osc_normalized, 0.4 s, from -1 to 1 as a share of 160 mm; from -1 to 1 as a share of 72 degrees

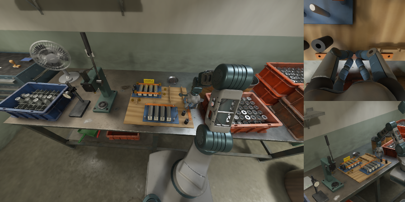R 552 -99 853, 0 0 -100, 72 -70 0, 16, tips 0 -18 157, 17 0 158, 0 18 158, -18 0 158. Base. Head 4 50. Camera 16 169 1544, 64 5 -77, 8 -100 0

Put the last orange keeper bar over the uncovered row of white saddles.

[-0.011, 0.018, 0.175, 0.000, 0.000, 0.035, 0.98, 0.000, 0.025, -0.025, -0.032, 0.000, -0.044, 0.000, -0.032, -0.043, 0.035, 0.000, -0.044, 0.000, 0.000, 0.000, 0.000, 0.000]
